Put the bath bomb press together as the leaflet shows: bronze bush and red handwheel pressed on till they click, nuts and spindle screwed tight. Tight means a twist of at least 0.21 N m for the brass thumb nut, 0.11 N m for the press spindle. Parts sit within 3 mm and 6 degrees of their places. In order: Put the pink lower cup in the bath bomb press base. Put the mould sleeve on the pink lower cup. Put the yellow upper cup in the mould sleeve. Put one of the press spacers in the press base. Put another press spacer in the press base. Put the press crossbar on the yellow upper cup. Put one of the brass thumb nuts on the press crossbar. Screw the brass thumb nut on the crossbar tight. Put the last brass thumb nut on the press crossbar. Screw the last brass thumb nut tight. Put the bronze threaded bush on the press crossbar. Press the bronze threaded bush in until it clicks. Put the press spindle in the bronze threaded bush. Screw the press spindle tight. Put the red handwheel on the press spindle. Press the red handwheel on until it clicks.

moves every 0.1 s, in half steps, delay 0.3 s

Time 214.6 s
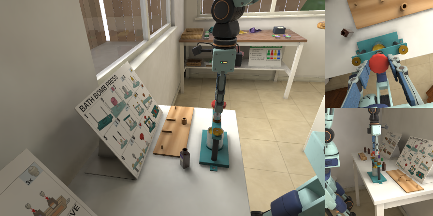C530 R540584393500600501522499598046e592467340

R499514502
R500514500
R502514500
R500508500
hold
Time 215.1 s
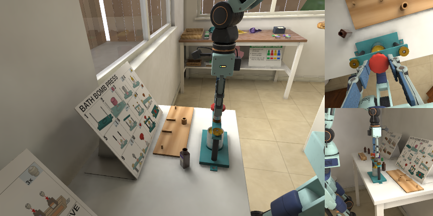C530 R540587394500600501522499597046e589467341

hold
R500500500500500500512
hold
hold
hold
R500498500
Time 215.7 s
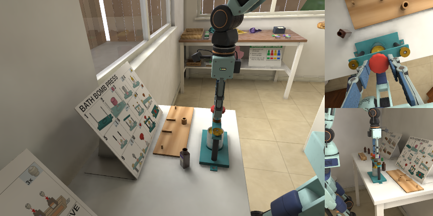C530 R540589394500600501522499597047e588468341

R500488500
R500476500
R500474500
R500478500
hold
